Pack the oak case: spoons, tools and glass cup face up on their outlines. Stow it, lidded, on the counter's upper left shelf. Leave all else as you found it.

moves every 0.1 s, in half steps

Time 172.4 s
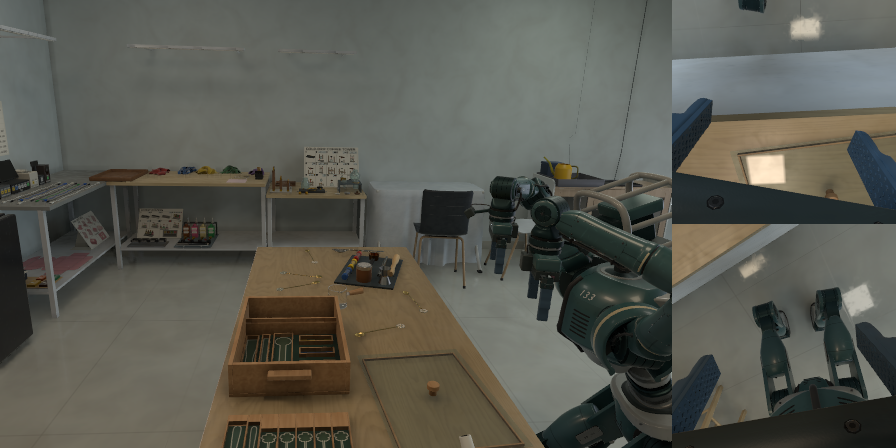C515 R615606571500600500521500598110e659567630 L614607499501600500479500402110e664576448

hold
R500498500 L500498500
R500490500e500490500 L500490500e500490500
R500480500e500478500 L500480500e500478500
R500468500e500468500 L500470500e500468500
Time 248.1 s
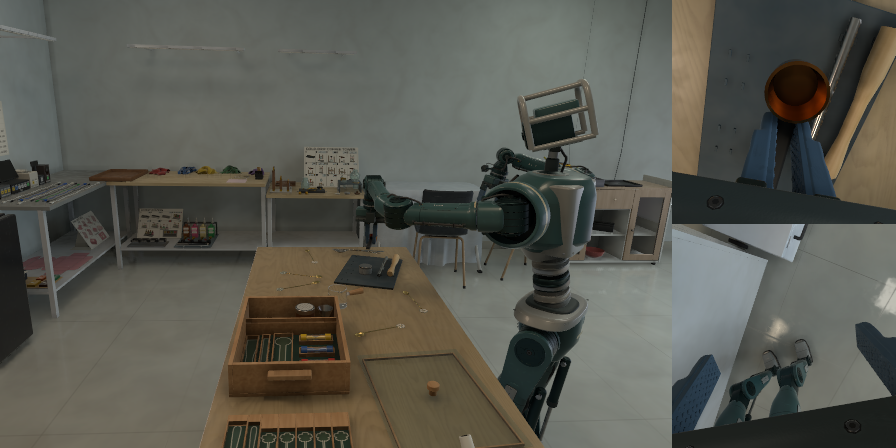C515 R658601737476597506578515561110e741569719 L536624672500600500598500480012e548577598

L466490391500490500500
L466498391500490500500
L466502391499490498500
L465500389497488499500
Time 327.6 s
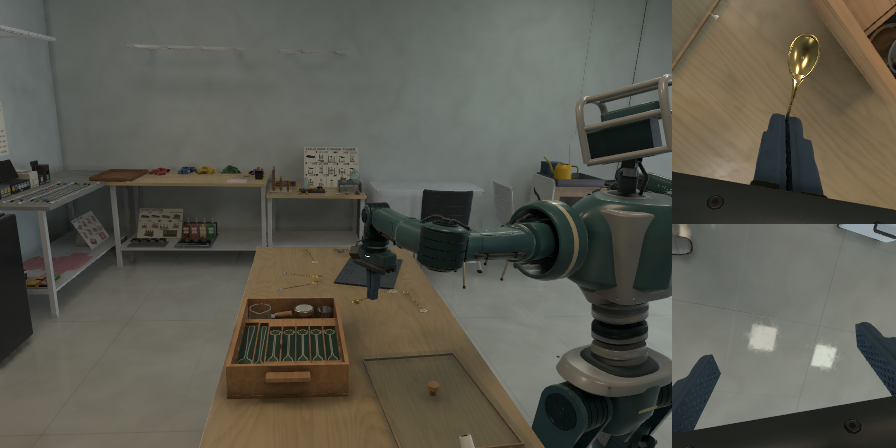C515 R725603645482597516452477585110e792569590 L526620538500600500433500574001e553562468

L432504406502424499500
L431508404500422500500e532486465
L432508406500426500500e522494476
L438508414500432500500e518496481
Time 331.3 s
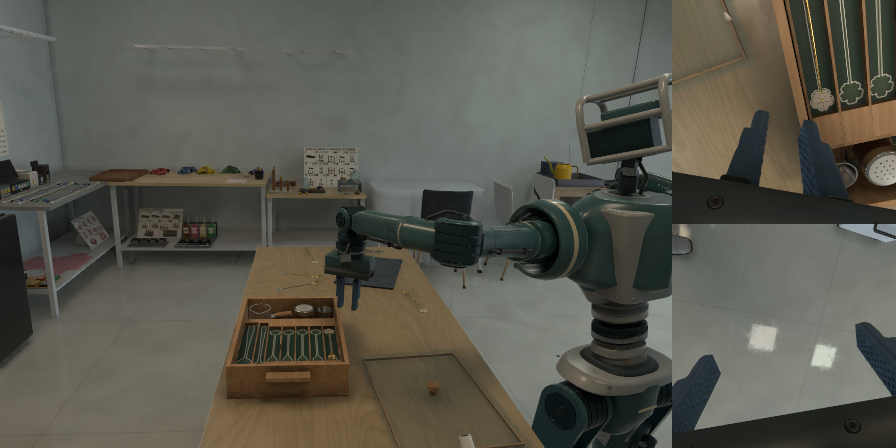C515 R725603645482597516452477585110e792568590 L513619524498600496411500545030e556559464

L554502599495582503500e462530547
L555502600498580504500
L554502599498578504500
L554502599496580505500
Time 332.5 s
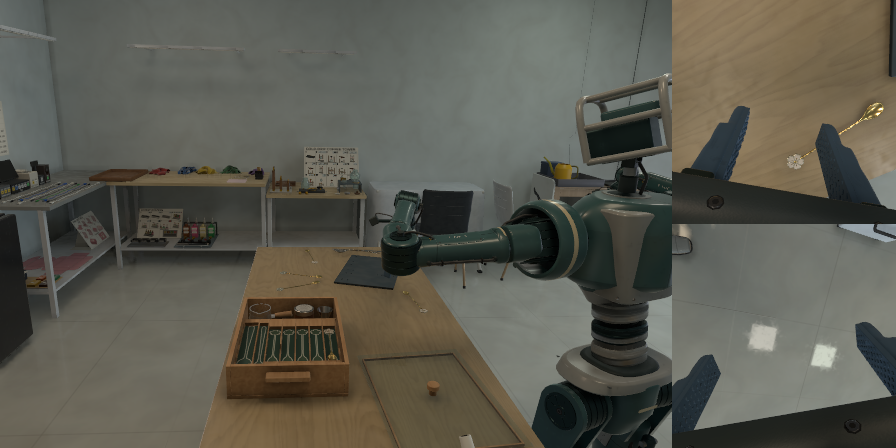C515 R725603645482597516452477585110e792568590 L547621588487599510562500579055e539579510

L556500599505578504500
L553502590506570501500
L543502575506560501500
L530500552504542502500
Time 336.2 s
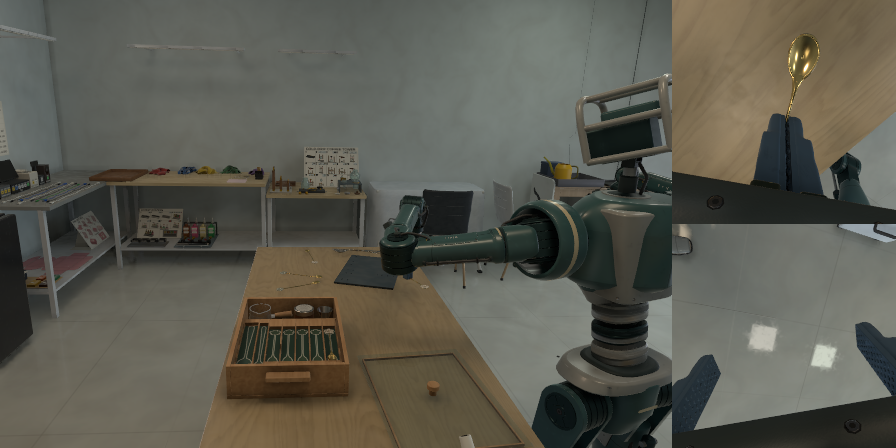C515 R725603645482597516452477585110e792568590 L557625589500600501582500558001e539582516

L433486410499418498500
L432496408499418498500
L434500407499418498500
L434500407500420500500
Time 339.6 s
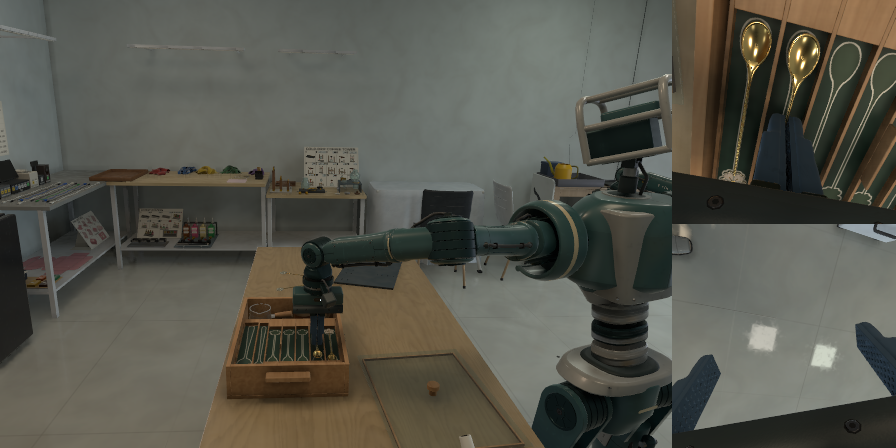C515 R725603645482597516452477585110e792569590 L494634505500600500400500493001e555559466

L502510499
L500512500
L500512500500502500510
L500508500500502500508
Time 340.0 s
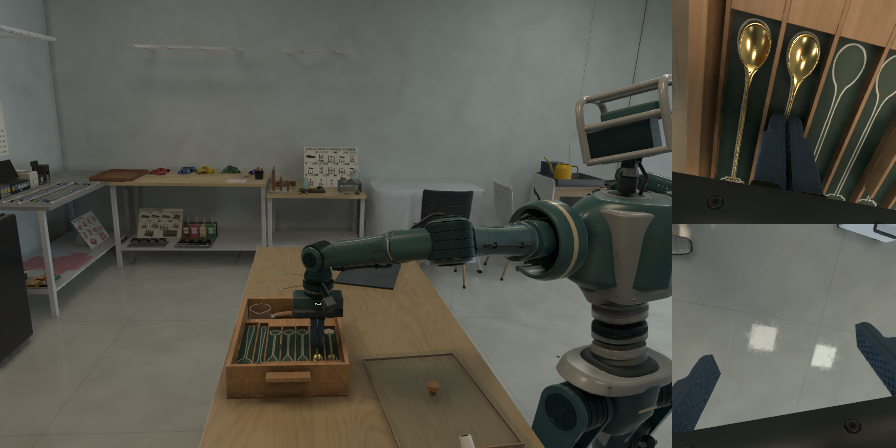C515 R725603645482597516452477585110e792569590 L494636505500600500400500494005e555559466

L502502499500500500500
L500500500
L500498500
L500488500
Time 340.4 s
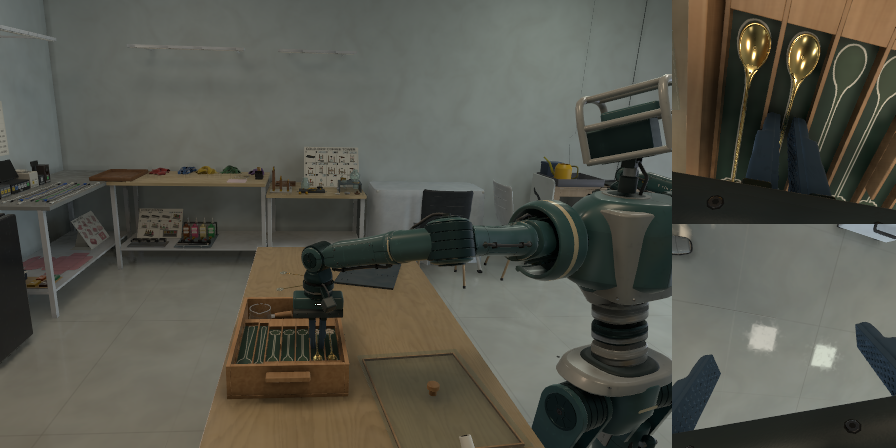C515 R725603645482597516452477585110e792569590 L494636505500600500400500493008e555559466

L502472499e504502492
L507446500500506500500
L517426503497518499500
L536420507496538501500
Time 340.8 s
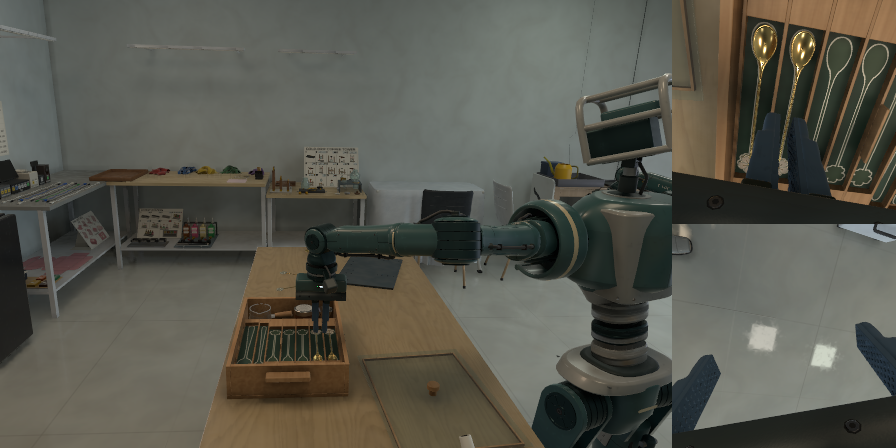C515 R725603645482597516452477585110e792568590 L496624505500600499400500502008e557558464

L554426512494558502540
L567444513494572502540e534486468
L570464516491576501540
L570480516492578503540
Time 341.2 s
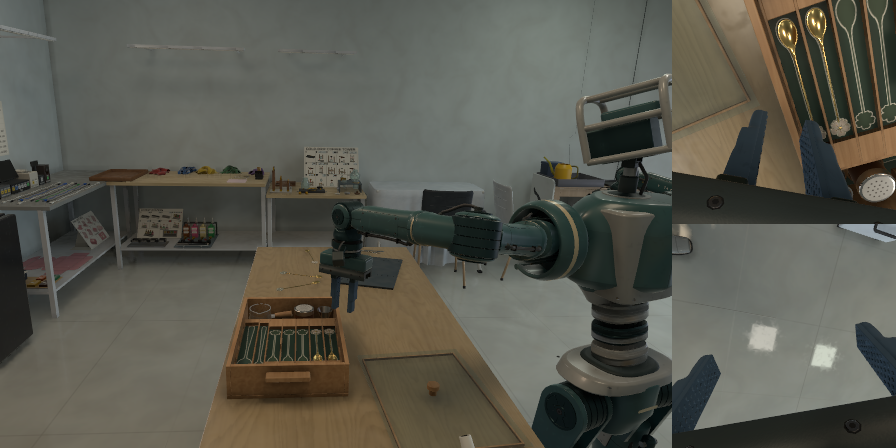C515 R725603645482597516452477585110e792568590 L510613508496600495414500552032e564554458

L570486516493578504540
L569490517495576503540
L567492518496574505540e533500473
L560494515496566505535e529506476
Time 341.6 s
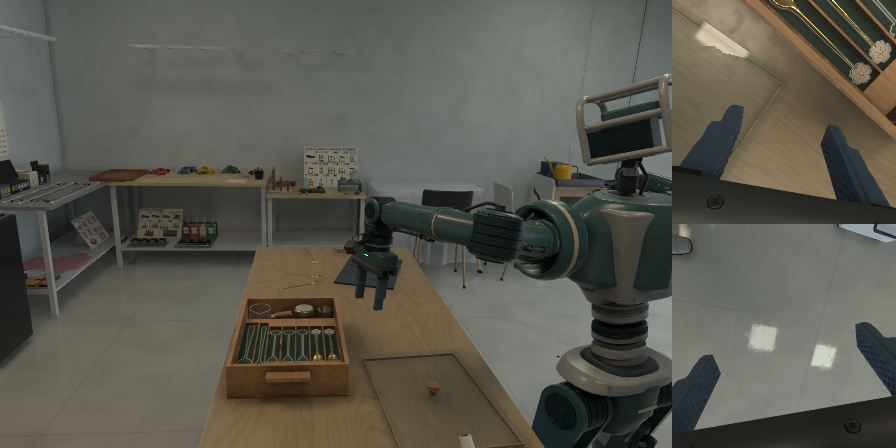C515 R725603645482597516452477585110e792568590 L524611512489599495454500589068e571552452

L551494512498556504500
L535496510498538504500
L522498507499524503500
hold
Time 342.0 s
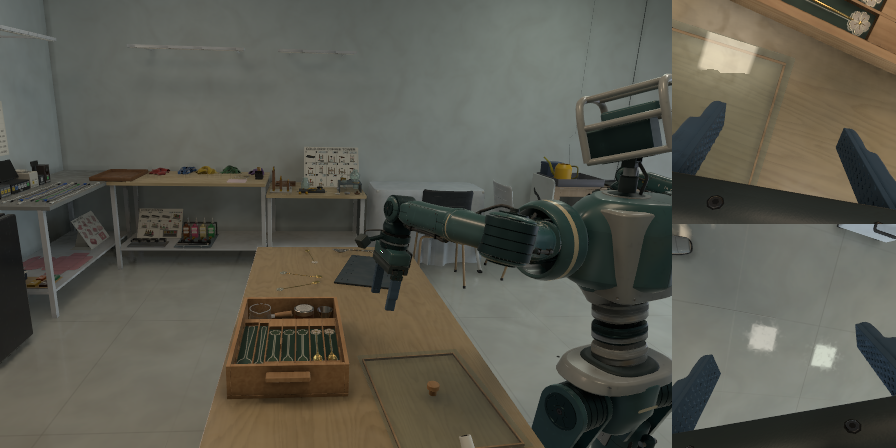C515 R725603645482597516452477585110e792568590 L531610514486599497478500598090e575552449

hold
L500500500
hold
B500500501
B502499508
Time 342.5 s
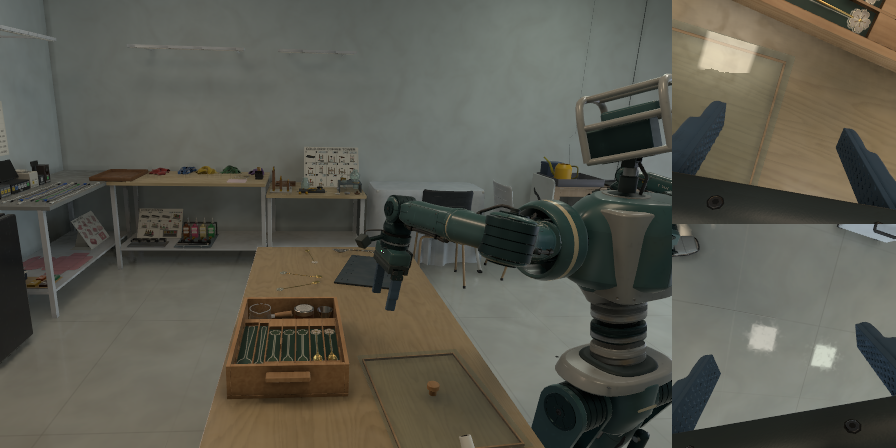C515 R725603645482597516452477584110e792568590 L531610513486599497478500598090e575552449

B506496521
B511493538
B515491552
B517490563
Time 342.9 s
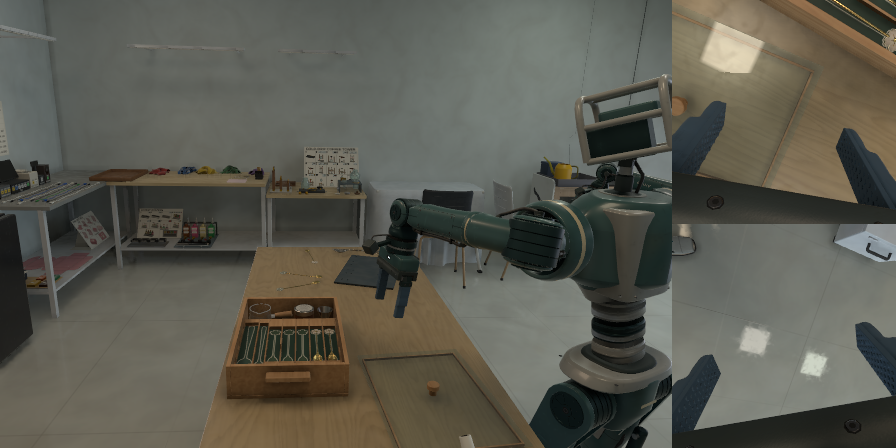C515 R711603656480597513442477578110e785568606 L534610502487599495466500594090e584552444

B519489570
B521488574
B521488573
B520489570
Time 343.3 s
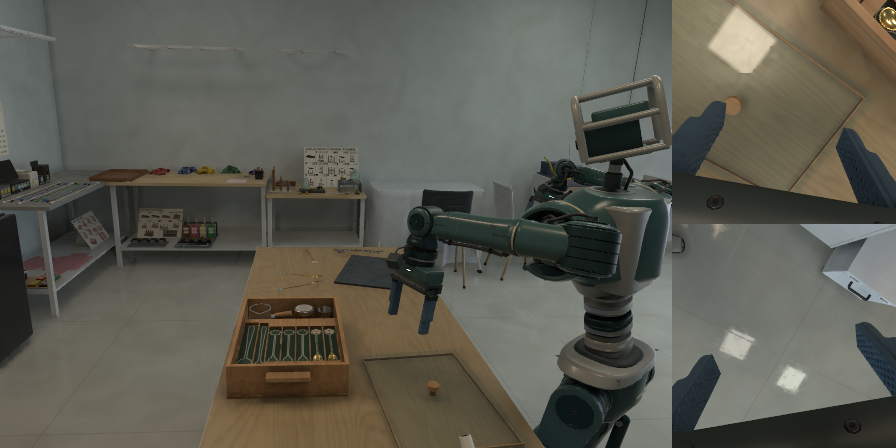C515 R683603671478597509427477564110e766568637 L543610483488599493447500585090e603552437

B517491562
B514492551
B510494537
B506496522
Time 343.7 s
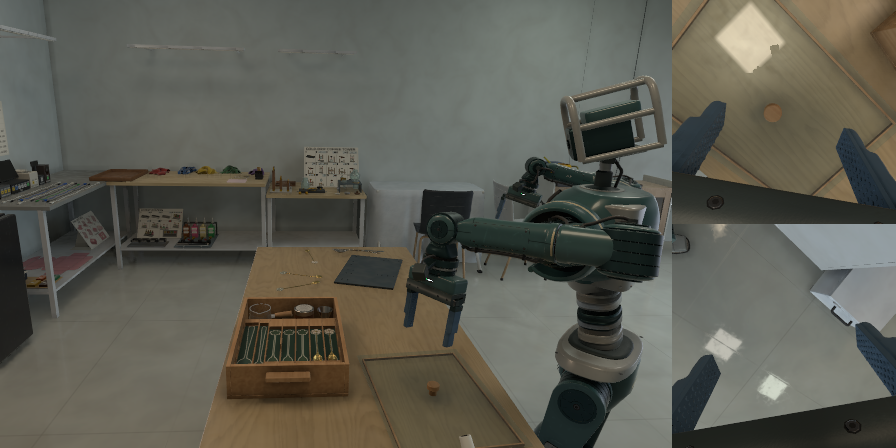C515 R663603677477597506418477553110e748568657 L550610471489599491436500577090e618552434

hold
hold
hold
hold
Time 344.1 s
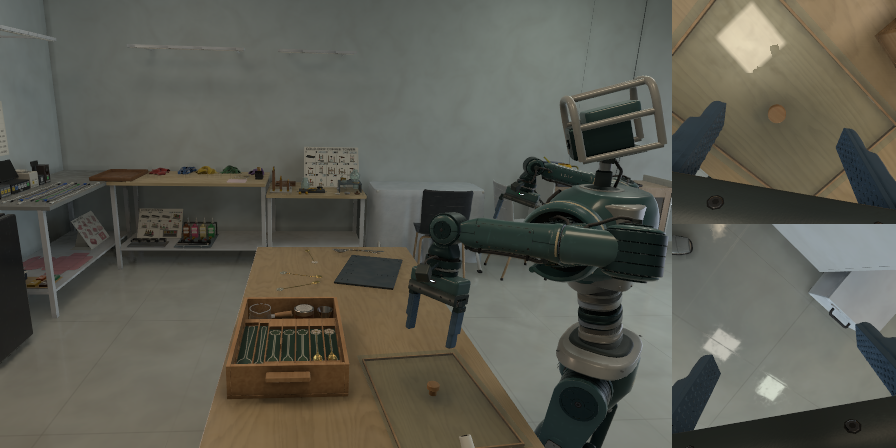C515 R662603677477597506418477553110e746568659 L550610471489599491435500576090e619552434

hold
L505510504502500496460
L510524508506500494460
L517544515508502490460
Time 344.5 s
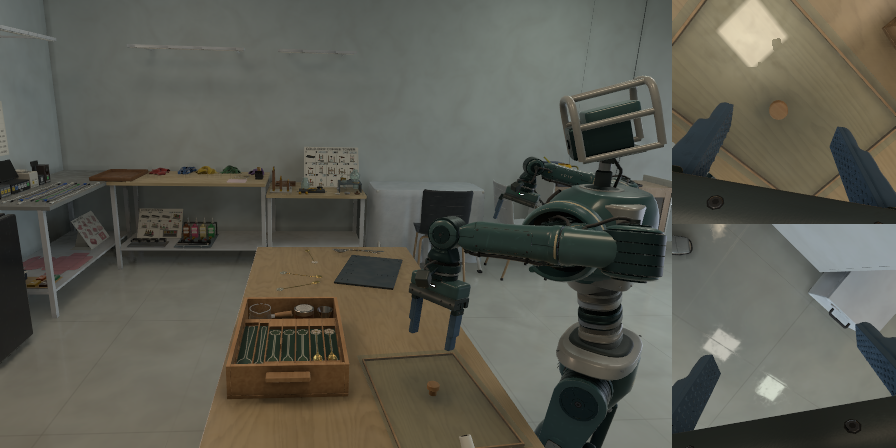C515 R662603677476597506418477553110e746568659 L552614472492599493435500576075e619552434

L522562522511502488467
L520574520511502488500
L514578514508500490500
L507578507e478512500
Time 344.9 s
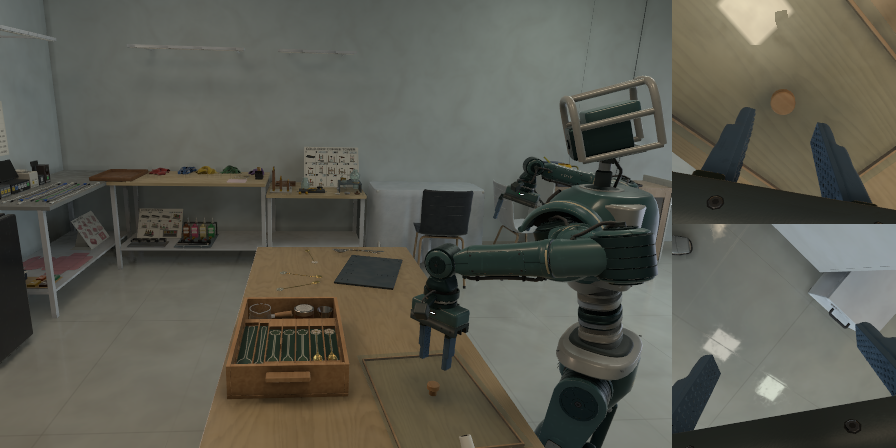C515 R662603677476597506418477553110e746568659 L556629476500600500436500577046e616554434

L502574503e478514500
L500564500
L499550498
L500534500
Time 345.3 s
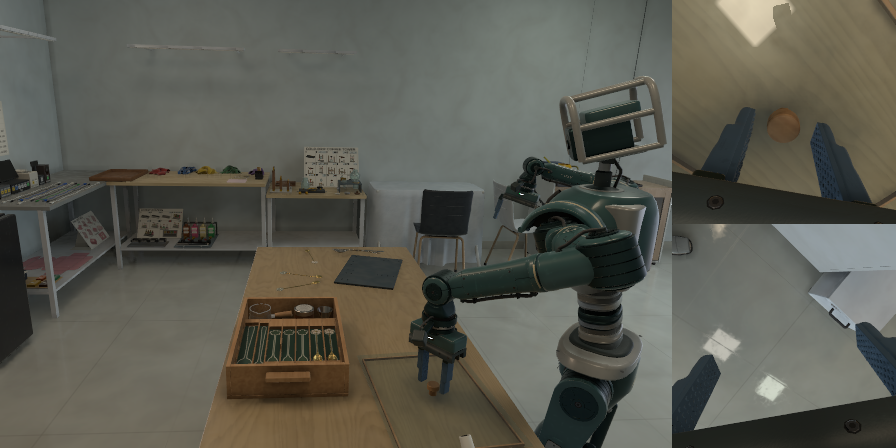C515 R662603677476597506418477553110e746569659 L556642476500600500436500577046e611556434

L500524500
L500512500
hold
hold
L500498500500500500468
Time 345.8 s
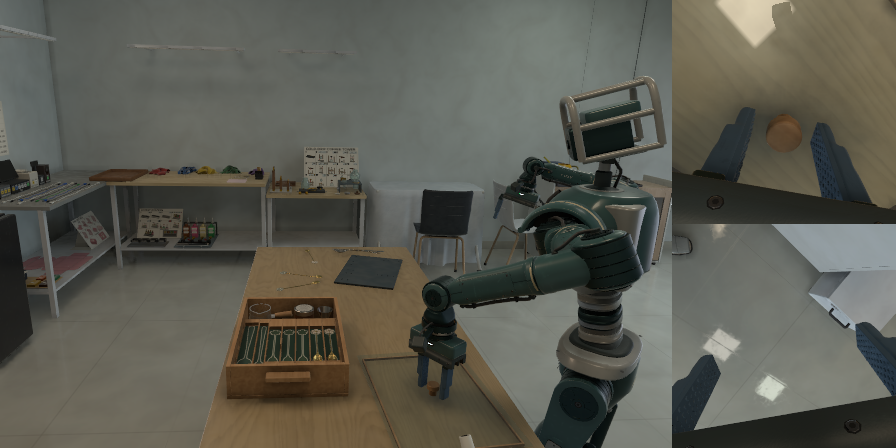C515 R662603677476597506418477553110e746569659 L556644476500600500436500577046e610556435

hold
hold
hold
hold
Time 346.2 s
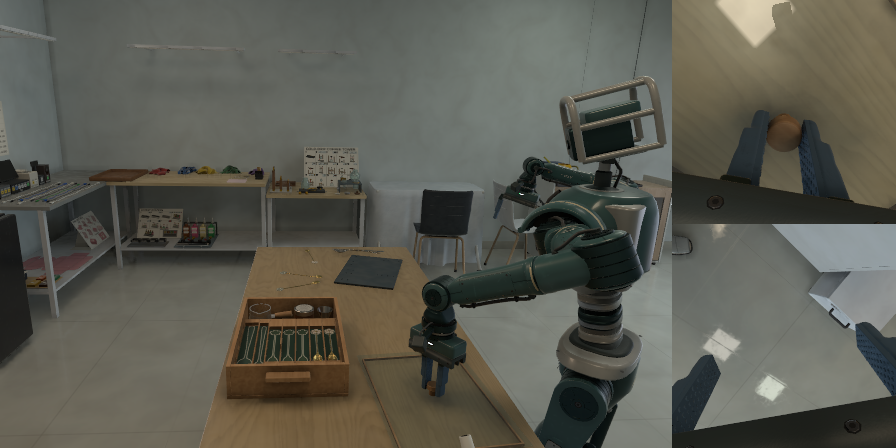C515 R662603677476597506418477553110e746569659 L556644476500600500436500577025e610556435

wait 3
L500488500
L500470500
L500438500e526498495
L501410502
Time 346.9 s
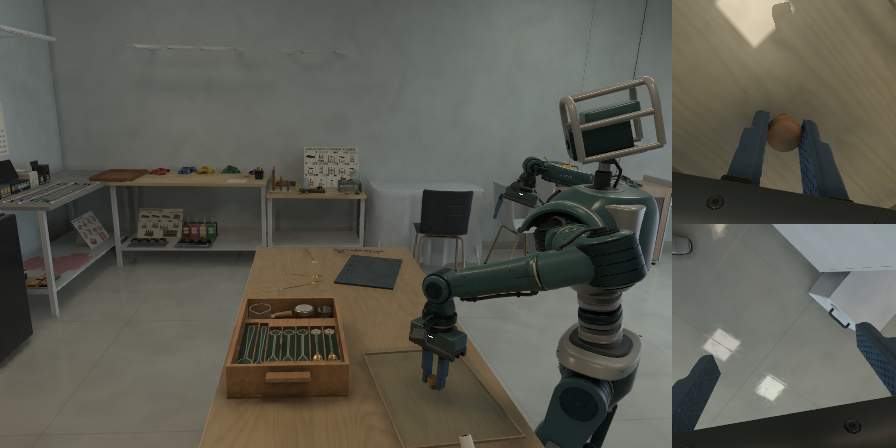C515 R662603677477597506418477553110e746568659 L556638476500600500436500577025e612555434

L501390502
L501386502
L499386513e509498499
L497394528500502500500
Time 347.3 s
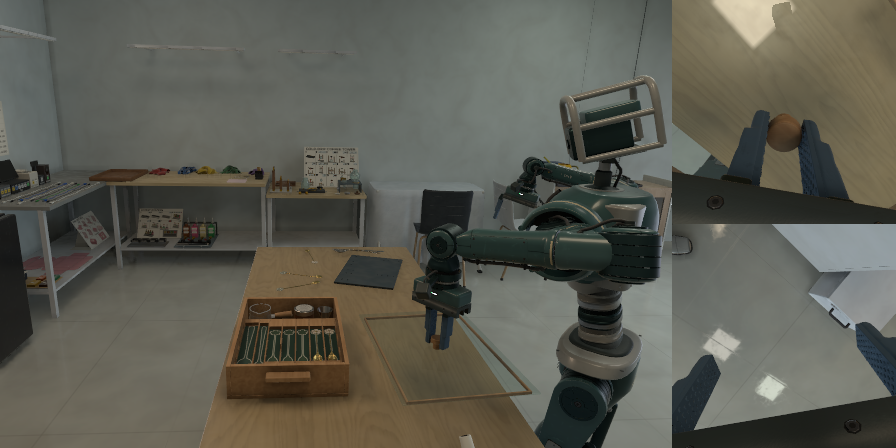C515 R662603677477597506418477553110e746568659 L556614477500600500436500577025e617553434

L493428565
L488464597500504500500
L485490615
L485502618503504501500
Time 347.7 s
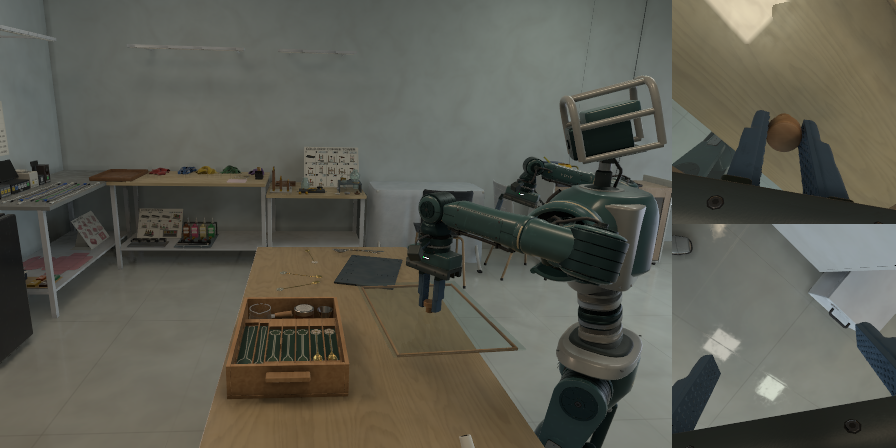C515 R662603677477597506418477553110e746568659 L553604494500600499438501578025e602555437

L486506617503504501500
L486506617
L486506620502504499500
L486506617
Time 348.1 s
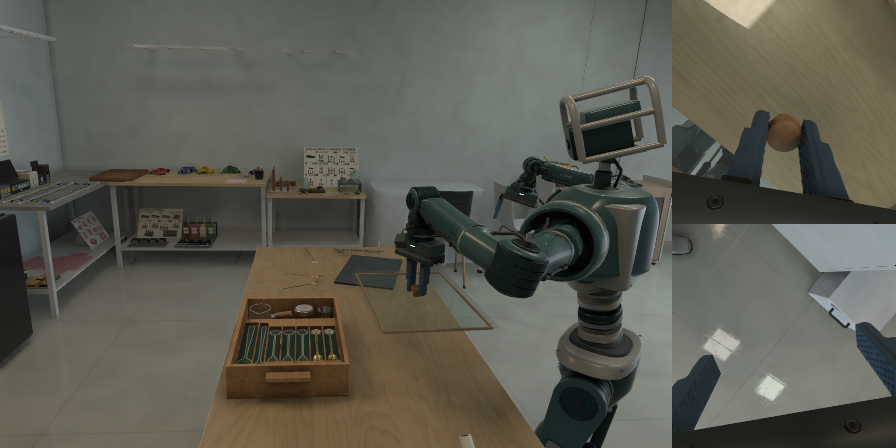C515 R662603677477597506418477553110e746568659 L551606519500600499439500579025e576567450

L488504619500504500500e397576612
L488504619501506502500e416554616
L486504620e432526615
L488508616502504499500e448502606
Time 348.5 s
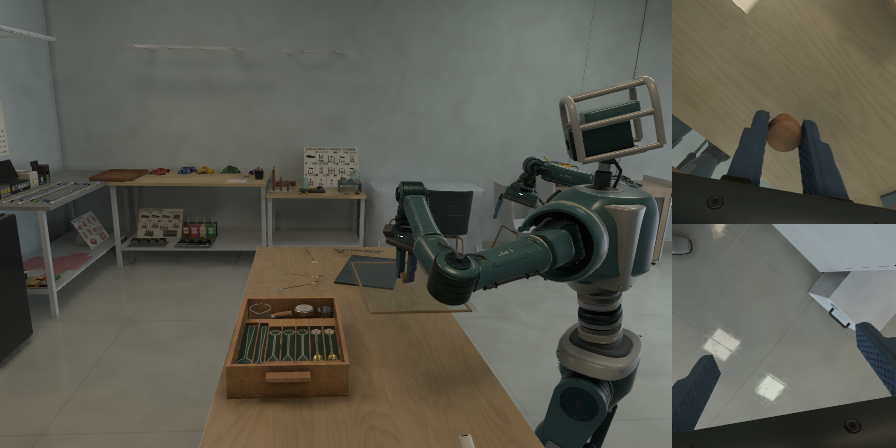C515 R662603677477597506418477553110e746569659 L548608543500600499442500581025e558579474

L487516614502504499500e459486594
L489534603e472490581
L492568570501502502500e487512549
L496596537
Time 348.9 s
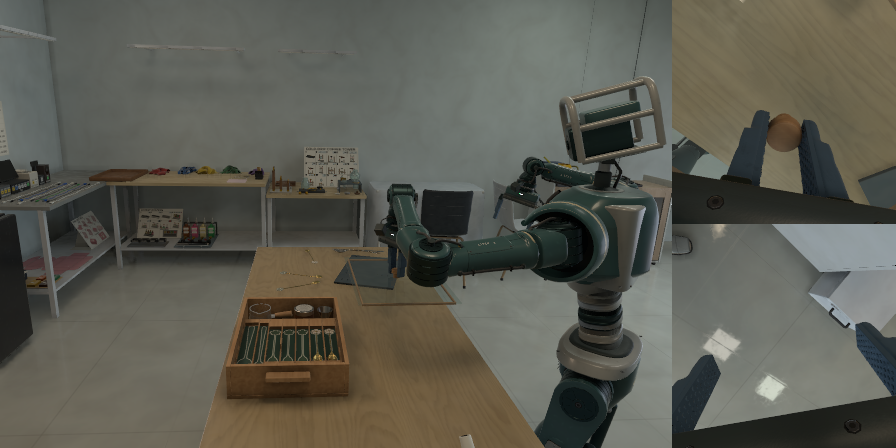C515 R662603677476597506418477553110e746568659 L545615564500600499443500582025e551578491

L498608508
L499600498
L499572498
L501544497
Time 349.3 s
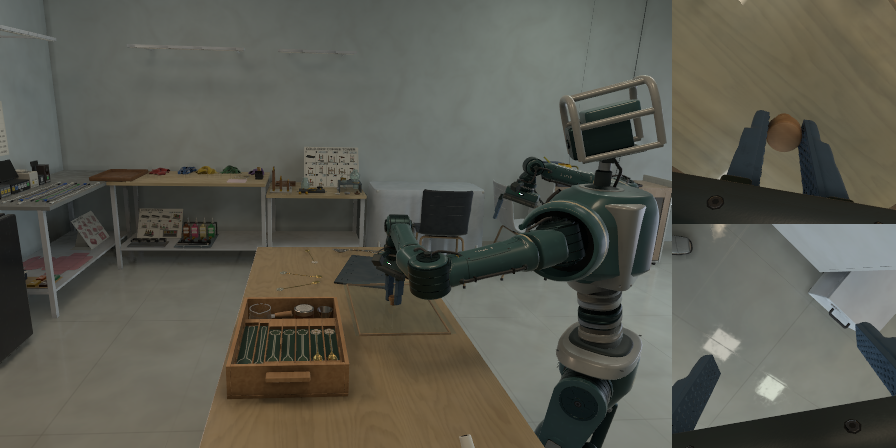C515 R662603677477597506418477553110e746568659 L545635565500600500443500582025e552585490

L502518499
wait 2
L500498500
L500500500
L500502500
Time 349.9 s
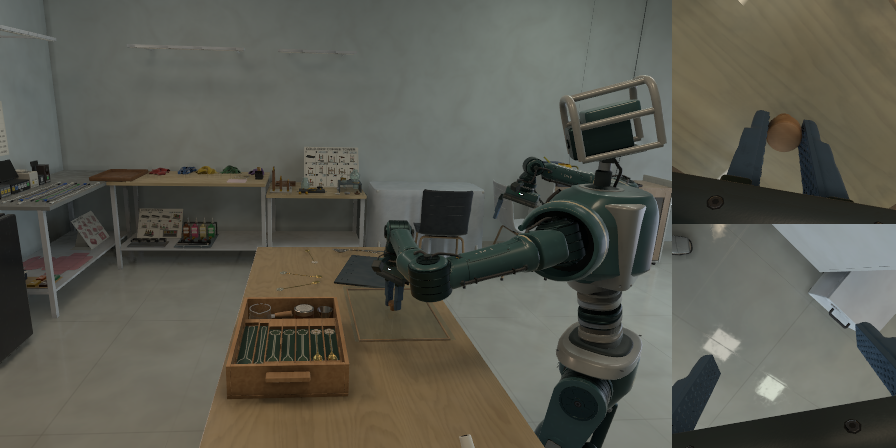C515 R662603677476597506418477553110e746568659 L545638565500600500443500582025e553586490

L500504500
L500504500
L500506500
L500508500
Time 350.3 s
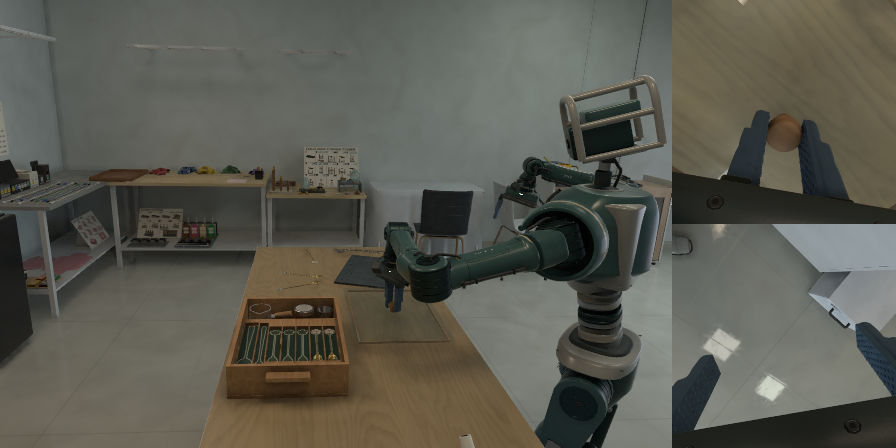C515 R662603677476597506418477553110e746568659 L545639565500600500443500582025e553587490

L500508500
L500508500
L500508500
L502508499
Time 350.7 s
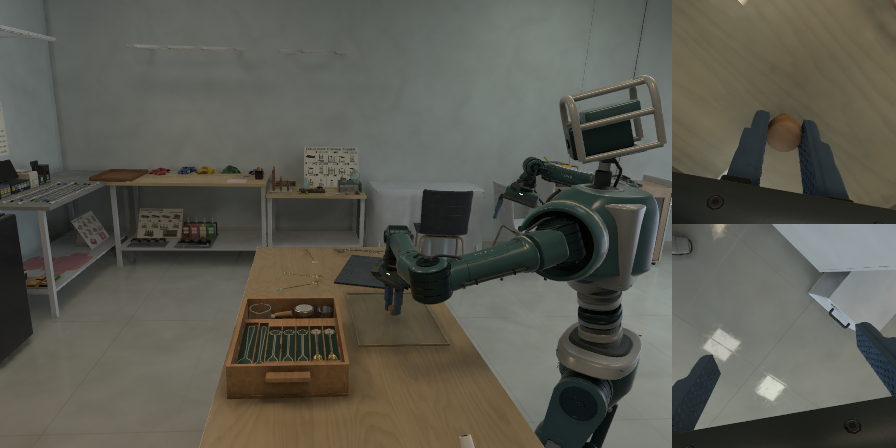C515 R662603677477597506418477553110e746568659 L545642565500600500443500582025e553587490

L502508499
L500510500
L500508500
L500508500
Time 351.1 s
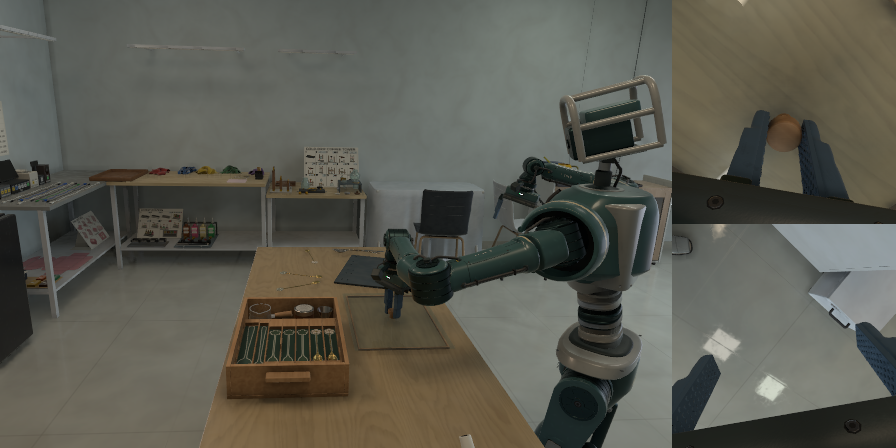C515 R662603677477597506418477553110e746568659 L545644565500600500443500582025e553588490

L500508500
L500498500
hold
hold
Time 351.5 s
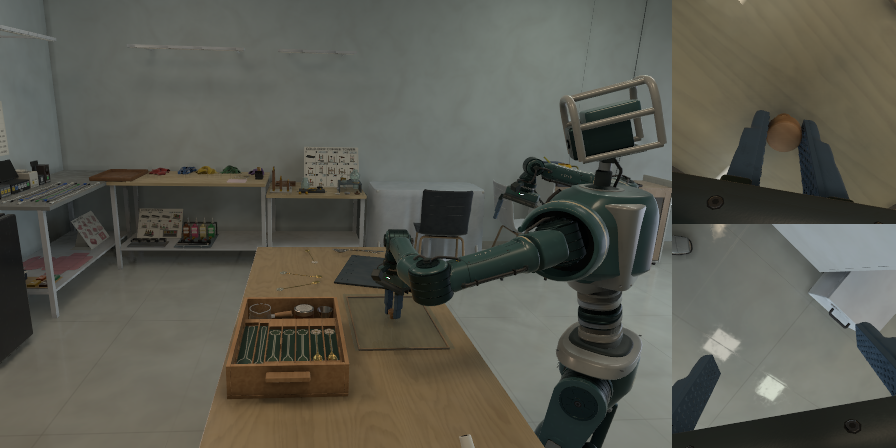C515 R662603677477597506418477553110e746568659 L545644565500600500443500582025e553588490

hold
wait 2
L500500500500500500516
hold
hold
